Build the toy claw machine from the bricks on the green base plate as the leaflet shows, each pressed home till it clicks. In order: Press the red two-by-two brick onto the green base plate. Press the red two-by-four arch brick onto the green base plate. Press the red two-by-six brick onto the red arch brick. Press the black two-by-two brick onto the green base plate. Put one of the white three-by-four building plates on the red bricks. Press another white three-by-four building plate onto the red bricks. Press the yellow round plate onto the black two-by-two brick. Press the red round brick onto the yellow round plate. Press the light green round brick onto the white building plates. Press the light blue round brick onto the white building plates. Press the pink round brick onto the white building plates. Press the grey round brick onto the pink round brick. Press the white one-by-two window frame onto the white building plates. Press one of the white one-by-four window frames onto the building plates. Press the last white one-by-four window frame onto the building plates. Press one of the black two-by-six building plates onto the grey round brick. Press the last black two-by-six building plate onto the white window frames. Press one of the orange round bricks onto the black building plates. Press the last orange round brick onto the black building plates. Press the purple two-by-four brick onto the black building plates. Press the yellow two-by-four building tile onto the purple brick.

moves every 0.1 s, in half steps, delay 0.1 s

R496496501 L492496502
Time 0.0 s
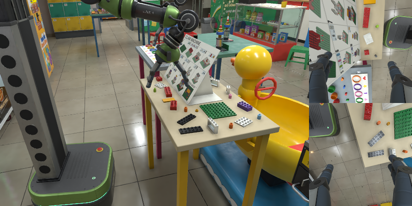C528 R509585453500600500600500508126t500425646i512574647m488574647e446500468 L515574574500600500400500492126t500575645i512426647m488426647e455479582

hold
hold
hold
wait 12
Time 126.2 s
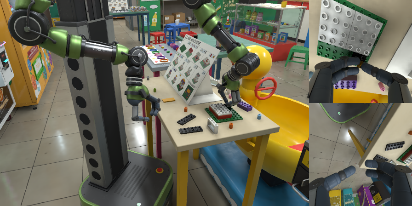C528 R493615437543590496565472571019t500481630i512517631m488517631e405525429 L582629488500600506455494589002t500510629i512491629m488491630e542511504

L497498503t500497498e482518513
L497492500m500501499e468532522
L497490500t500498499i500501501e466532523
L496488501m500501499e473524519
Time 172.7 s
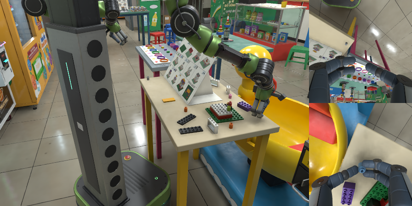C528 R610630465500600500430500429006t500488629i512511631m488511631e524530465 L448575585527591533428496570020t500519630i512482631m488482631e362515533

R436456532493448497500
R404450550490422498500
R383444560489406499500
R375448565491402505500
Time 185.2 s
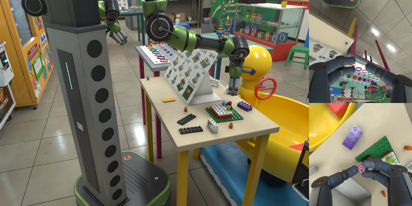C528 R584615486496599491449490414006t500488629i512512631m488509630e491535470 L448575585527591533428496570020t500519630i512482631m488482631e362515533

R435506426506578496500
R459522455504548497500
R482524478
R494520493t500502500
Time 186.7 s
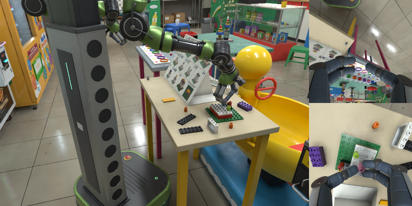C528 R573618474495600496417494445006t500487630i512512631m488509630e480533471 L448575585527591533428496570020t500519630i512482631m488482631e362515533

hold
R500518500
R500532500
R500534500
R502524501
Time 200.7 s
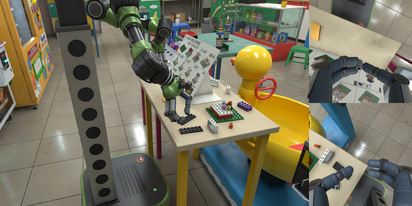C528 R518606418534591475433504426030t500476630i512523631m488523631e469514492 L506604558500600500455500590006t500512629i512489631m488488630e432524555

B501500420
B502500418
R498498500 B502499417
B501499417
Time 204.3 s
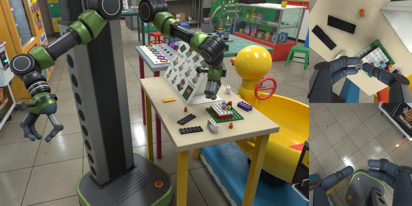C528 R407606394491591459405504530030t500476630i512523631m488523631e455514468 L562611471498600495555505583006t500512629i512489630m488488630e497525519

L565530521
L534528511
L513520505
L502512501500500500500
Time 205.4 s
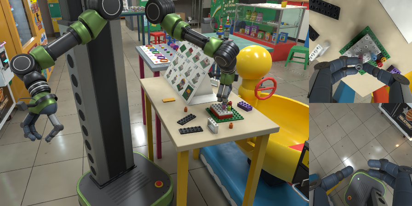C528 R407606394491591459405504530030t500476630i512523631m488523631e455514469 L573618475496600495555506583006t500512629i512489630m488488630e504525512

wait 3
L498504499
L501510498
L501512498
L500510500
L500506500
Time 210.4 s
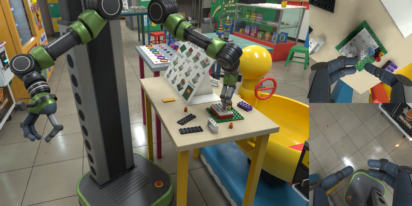C528 R407606394491591459405504530030t500476630i512523631m488523631e455514469 L577618474500600500555500583014t500517629i512486629m488484630e507525509

L499492504i500495506
L497484503
L499478504500498500500i500499502
L502468512499488502500t500499500i500501499m500501500
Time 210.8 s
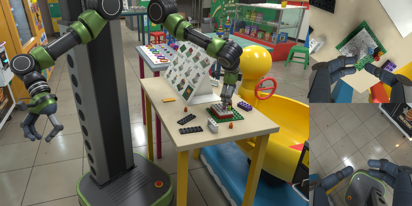C528 R407606394491591459405504530030t500476630i512523631m488523631e455514469 L577616474500600500555500583015t500517629i512484634m488484630e507525510

L509464525498472506500i500503497
L520480547498446510500i500502497
L532502566497420514500m500501500
L541522587499400514500
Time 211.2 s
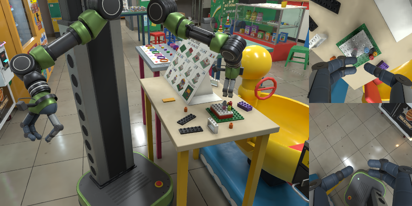C528 R407606394491591459405504530030t500476630i512523631m488523631e455514469 L579611479496600498536503593013t500516629i512485631m488485630e510525509

L543532603502386512500
L542528618506380507500
L537520629508376501500
L533508635510376497500
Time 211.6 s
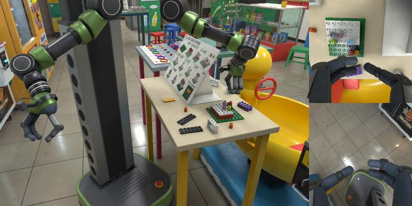C528 R408606393491591459405504530030t500476630i512523631m488523631e455514468 L587617498493600494468503595013t500516629i512486631m488486630e524522508

L529500638510378495500
L527492633512384496500
L523488621512394496500
L514500589510422497500
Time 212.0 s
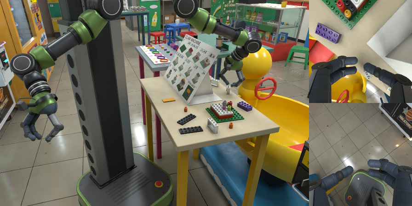C528 R408606394491591459405504530030t500476630i512523631m488523631e455514468 L592617519498600496417501555013t500516629i512486631m488486630e532520514

L507516554505454498500
L501520524503480499500
L501516509
hold
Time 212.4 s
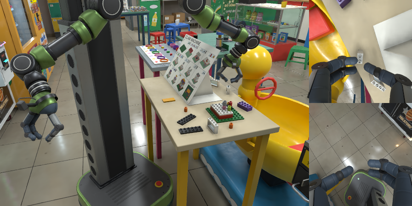C528 R408606394491591459405504530030t500476630i512523631m488523631e454514468 L595619531500600500402500521013t500516629i512486631m488486630e540517519

L498502499
hold
hold
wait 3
L500510500
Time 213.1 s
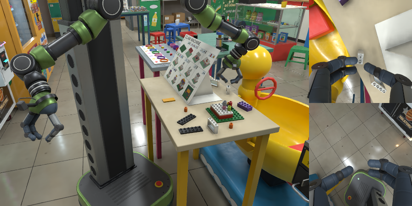C528 R408606394491591459405504530030t500476630i512523631m488523631e455514469 L595620531500600500402500521013t500516629i512486631m488486630e541516519

L501522498
L501526498
L501522498
L498512499
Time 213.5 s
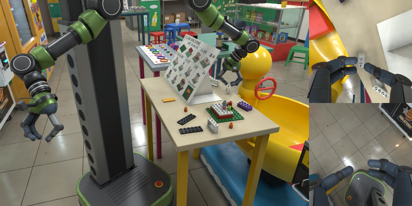C528 R408606394491591459405504530030t500476630i512523631m488523631e455514469 L595624531500600500402500521013t500516629i512486631m488486630e547513520

hold
L496500500
Lt500496500i500504500m500504500
Lt500498499i500502499m500501500
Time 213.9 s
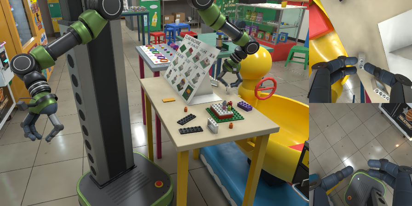C528 R408606394491591459405504530030t500476630i512523631m488523631e455514468 L595625531500600500402500521011t500515629i512486631m488486630e548513520

Lt500497500i500503500m500503500
Lt500498499i500502499
Lt500495497i500504498m500504498
Lt500499500i500501500m500501500
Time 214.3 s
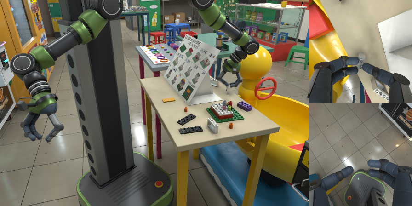C528 R408606394491591459405504530030t500476630i512523631m488523631e455514469 L596625531500600500402500521004t500511628i512490630m488489630e548513520

Lt500497499i500502499m500502499
L498502499t500501501i500499501m500500501
L498504499t500501502
L498504499m500499501
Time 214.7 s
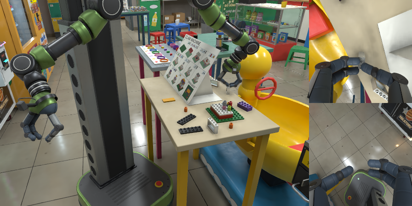C528 R408606394491591459405504530030t500476630i512523631m488523631e455514468 L596626531500600500402500521002t500510628i512490630m488490630e548513520

Lt500501501
L496500500
Lt500496500i500504500m500504500
Lm500505500
Lt500496500i500505500m500505500
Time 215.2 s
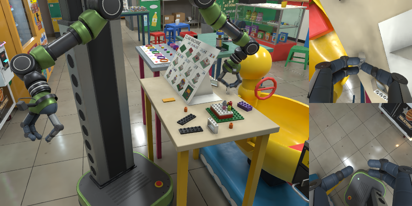C528 R408606394491591459405504530030t500476630i512523631m488523631e455514469 L596626531500600500402500521000t500509629i512492631m488492631e549512520

Lt500499499i500501499m500501499
Lt500496497i500503498m500503497
Lt500493495i500505497m500505496
Lt500492495i500506497m500506497
Lm500506497
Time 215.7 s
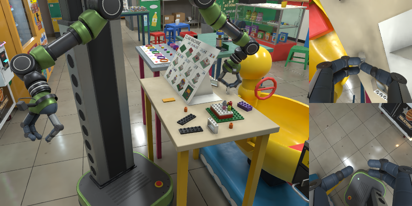C528 R408606394491591459405504530030t500476630i512523631m488523631e455514469 L596626531500600500402500521000t500509629i512492631m488492630e549512520

L497496501
Li500506496
hold
L498498499t500495497i500504497m500504498
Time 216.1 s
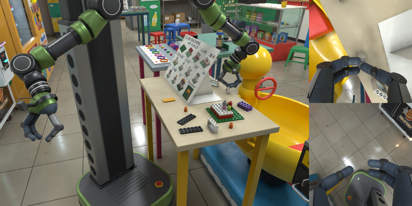C528 R408606394491591459405504530030t500476630i512523631m488523631e455514469 L596626531500600500402500521000t500509629i512492630m488492630e549512520

hold
hold
hold
L497496501
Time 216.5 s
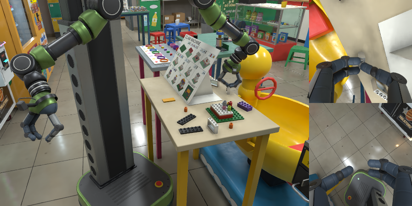C528 R408606394491591459405504530030t500476630i512523631m488523631e455514468 L596626531500600500402500521000t500509629i512492630m488492630e549512520

L497494501
L497490501
L498484499
L498476499
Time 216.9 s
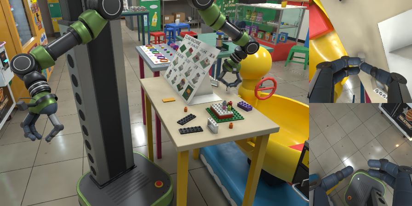C528 R408606394491591459405504530030t500476630i512523631m488523631e455514468 L596624531500600500402500521000t500509629i512492630m488492630e547513520

L495470491498506499500
L495466470497528497500
L491464441495556496500
L485464406495586491500
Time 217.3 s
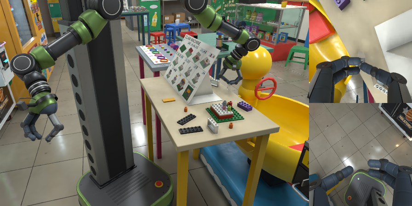C528 R408606394491591459405504530030t500476630i512523631m488523631e454514468 L595619526501600498407502536000t500509629i512492630m488492630e537518517

L480466382495610490500t500494496i500505497
L473468371494622489500t500493495m500505497
L469466372492628488500t500492495i500506497
L460462379490628492500
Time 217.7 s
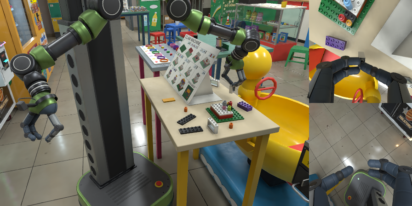C528 R408606393491591459405504530030t500476630i512523631m488523631e454514468 L592614507504600494444508582000t500509629i512492630m488492630e524522511

L449458390491630494500
L442456406495630496500
L436456421500630496500
L431458436505630493500
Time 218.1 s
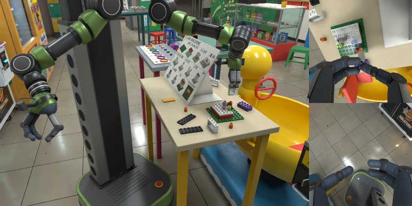C528 R408606394491591459405504530030t500476630i512523631m488523631e455514469 L582606486499599488530512595000t500509629i512492630m488492630e503525513

L429464446508628490500
L428476454511624489500
L432486460511614487500
L442502468511596487500
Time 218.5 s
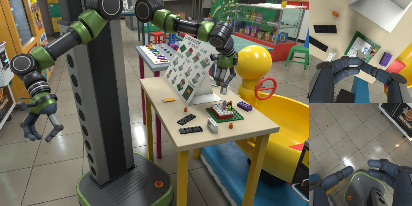C528 R407606394491591459405504530030t500476630i512523631m488523631e455514469 L572601478498600495583504555000t500509629i512492630m488492630e493525521

L454516475509576488500
L470524484505546493500
L485524494501522496500t500493496m500505498
L494516498t500495497i500505498m500504499
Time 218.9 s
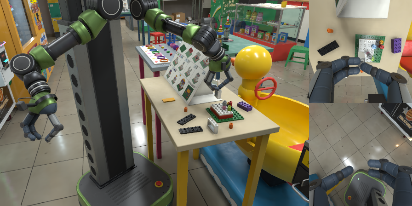C528 R407606394491591459405504530030t500476630i512523631m488523631e455514469 L564604474504600501599496515000t500509629i512492630m488492630e486523529

hold
Lm500503498
hold
hold
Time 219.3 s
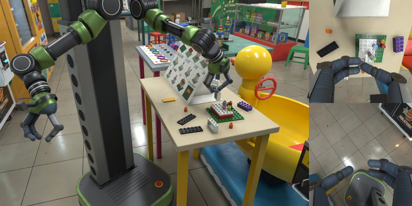C528 R407606394491591459405504530030t500476630i512523631m488523631e455514469 L564605474504600501599496514000t500509629i512492631m488492631e486523529

hold
hold
L502502501499504504500
L504506501498506506500
L504520501499506504500
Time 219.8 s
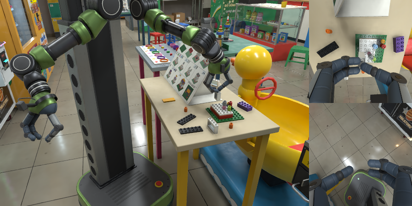C528 R407606394491591459405504530030t500476630i512523631m488523631e455514469 L564606474502600500599498513000t500509629i512492631m488492631e486523528

L502534501499504502500
L499546502
L499548502
L500538500
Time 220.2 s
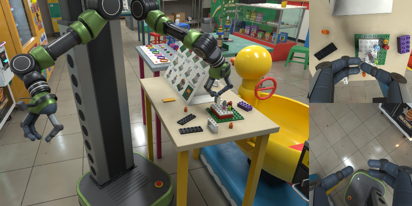C528 R407606394491591459405504530030t500476630i512523631m488523631e455514469 L565612474501600500599499511000t500509629i512492631m488492631e488523527

L500524500
L498514499
L497510501
L497506501
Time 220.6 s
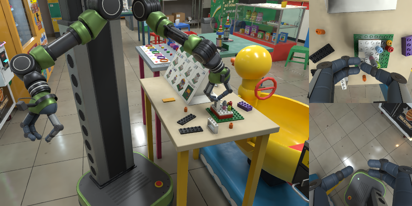C528 R407606394491591459405504530030t500476630i512523631m488523631e455514469 L565616474501600500599499511000t500509629i512492631m488492631e489524525

hold
Li500505496m500504498
Lt500493496i500506496
Lm500505498
Lt500492495m500505497
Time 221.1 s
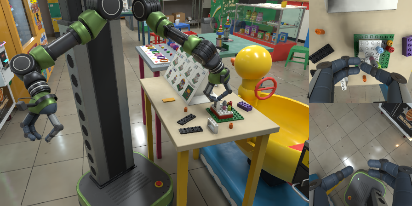C528 R407606394491591459405504530030t500476630i512523631m488523631e455514469 L565617474501600499599499511000t500509629i512492631m488492631e489524525

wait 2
L500498500500496500500
L500494500500492500500
Lt500494496m500504498
Lt500495497i500505497m500503499
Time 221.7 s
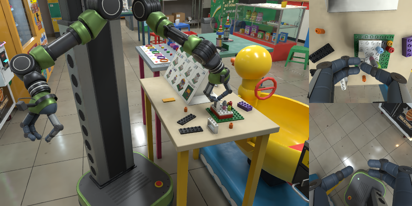C528 R407606394491591459405504530030t500476630i512523631m488523631e455514469 L565616474501600500599499514000t500509629i512492631m488492631e490524525

L499502502
L499506502
L499508502
L498510499
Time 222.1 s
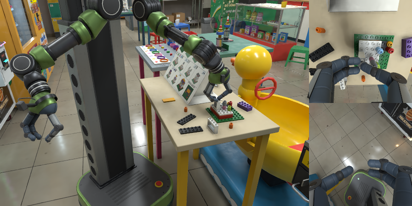C528 R407606394491591459405504530030t500476630i512523631m488523631e455514469 L565617474501600500599499514000t500509629i512492630m488492631e490524525

L496514499t500494496i500506496m500504498
L494518498t500493496
Li500507496m500506497
Li500506498m500507497
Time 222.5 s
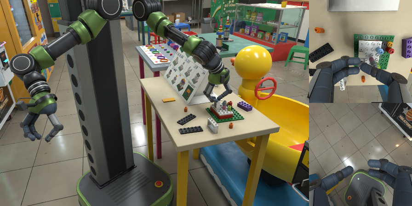C528 R407606394491591459405504530030t500476630i512523631m488523631e455514469 L565617474502600500599498514000t500508628i512491630m488492630e490524525

L500516500
L502516501
hold
hold
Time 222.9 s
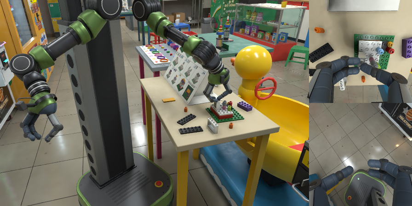C528 R407606394491591459405504530030t500476630i512523631m488523631e454514468 L565617474502600499599498514000t500508627i512491630m488491630e490524525

hold
L496516499
hold
hold
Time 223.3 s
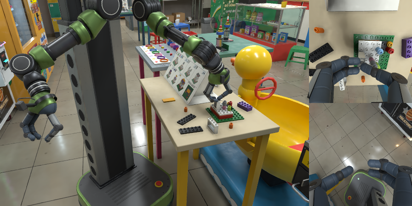C528 R407606394491591459405504530030t500476630i512523631m488523631e454514468 L565617474502600499599498514000t500508627i512491630m488491630e490524525

hold
L498514499
L498510499
L500506500
L500502500
L498500499
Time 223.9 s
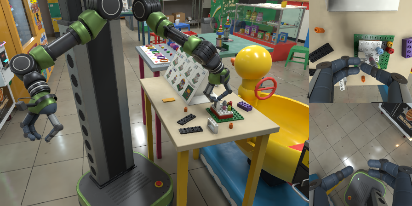C528 R407606394491591459405504530030t500476630i512523631m488523631e455514469 L565617474502600499599499514000t500509628i512491630m488492631e490524525

L498500499
L498500499
Li500505497m500505497
Lt500494497
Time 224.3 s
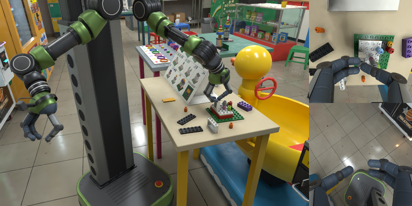C528 R407606394491591459405504530030t500476630i512523631m488523631e455514469 L565617474501600500599499514000t500508628i512492631m488492631e490524525

Lt500495497i500504497
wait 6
L499498502502496501500
L500494500500494500500
L500494500
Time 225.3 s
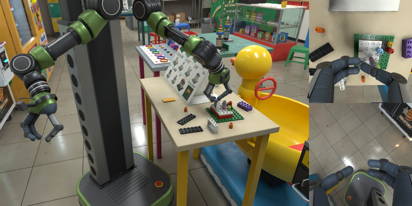C528 R407606394491591459405504530030t500476630i512523631m488523631e455514469 L565617474501600500599499516000t500509629i512492630m488492631e490524525

L500496500500498500500
L499502502
L500506500
L498510499
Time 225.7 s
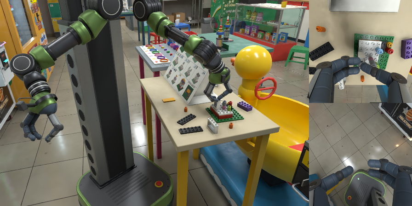C528 R407606394491591459405504530030t500476630i512523631m488523631e455514469 L565617474501600500599499517000t500509629i512492630m488492631e490524525

L498510499
L496512500t500494496i500504498
L493514502t500493496
L494512500t500492495i500505498m500506497
